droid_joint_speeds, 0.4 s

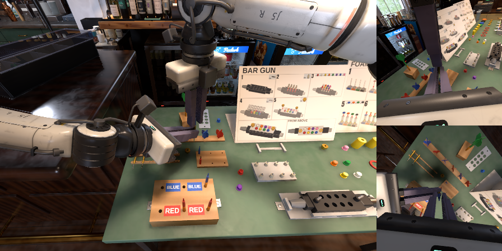R joints 107 11 -91 79 -74 95 -149, 472 -11 1066, 0 0 -100, 61 -79 0, 16. L joints 104 43 -117 133 20 -38 84, 467 -5 1021, 59 -63 -50, -73 -68 0, 7. Torso joints 377. Base. Camera 152 1 1350, 72 1 -69, 2 -100 0

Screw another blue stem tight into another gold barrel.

[-0.01, 0.00, 0.01, 0.00, -0.01, 0.01, -0.15, 1.00, 0.00, 0.00, 0.00, 0.00, 0.00, 0.00, 0.00, 1.00, 0.000, 0.000, 0.000, 0.000]
